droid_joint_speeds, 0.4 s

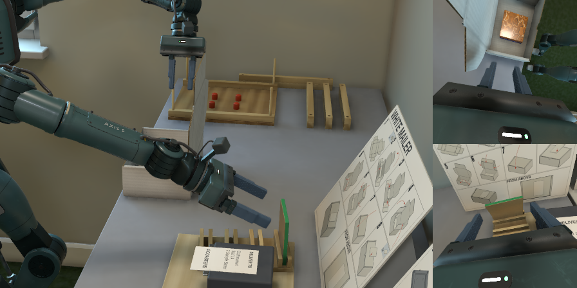R joints 87 40 -117 58 27 -9 -98, 749 -339 922, 88 10 -46, 11 -99 0, 104. L joints 96 45 -98 87 -66 71 -52, 517 167 982, 0 -41 -91, -100 0 0, 36. Torso joints 393. Base. Camera 779 -1554 1575, -9 91 -40, 99 11 2

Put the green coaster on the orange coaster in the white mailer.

[-0.06, -0.25, -0.14, -0.40, 0.12, 0.20, 0.04, 0.00, 0.00, 0.00, 0.00, -0.01, 0.00, 0.00, -0.01, 0.67, 0.000, 0.000, 0.000, 0.000]
